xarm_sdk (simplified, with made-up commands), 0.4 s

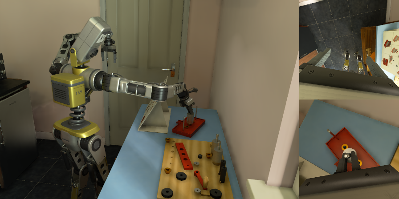R 462 -555 984, 43 -23 -87, -48 -88 -1, 13. L 498 179 1226, 0 0 -100, 0 -100 0, 110. Base. Camera -972 -1106 1626, 80 49 -35, 53 -85 3
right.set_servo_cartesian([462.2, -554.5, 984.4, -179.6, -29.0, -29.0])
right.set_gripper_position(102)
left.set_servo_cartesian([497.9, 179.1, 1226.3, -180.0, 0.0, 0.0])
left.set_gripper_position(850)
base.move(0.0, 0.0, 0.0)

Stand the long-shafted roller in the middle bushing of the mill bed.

right.set_servo_cartesian([461.9, -554.1, 977.7, -179.5, -29.2, -29.0])
right.set_gripper_position(3)
left.set_servo_cartesian([497.6, 179.4, 1226.3, -180.0, 0.0, 0.0])
base.move(-0.1, 0.0, 0.0)
